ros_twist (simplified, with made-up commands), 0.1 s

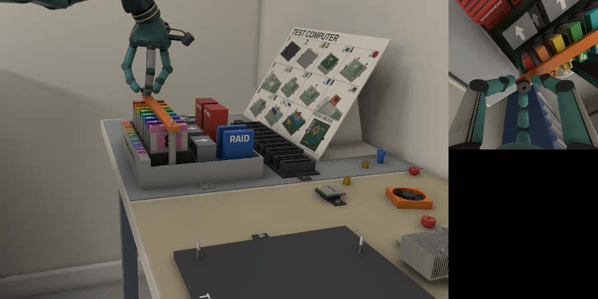R 548 -121 134, -9 5 -99, -90 43 10, 33, tips 0 -25 152, 21 12 152, -22 12 152. Base. Camera -360 -639 331, 89 32 -32, 34 -94 3

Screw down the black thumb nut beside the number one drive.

twist: {linear: {x: -0.005, y: 0.001, z: -0.002}, angular: {x: 0.00, y: 0.00, z: 0.00}}
gripper: {position: 0.032}
thumb: {thumb_x: 0.000, thumb_y: 0.000, thumb_z: 0.000}
index: {index_x: 0.000, index_y: 0.000, index_z: 0.000}
middle: {middle_x: 0.000, middle_y: 0.000, middle_z: 0.000}
cmd_vel: {linear: {x: 0.000, y: 0.000}, angular: {z: 0.00}}
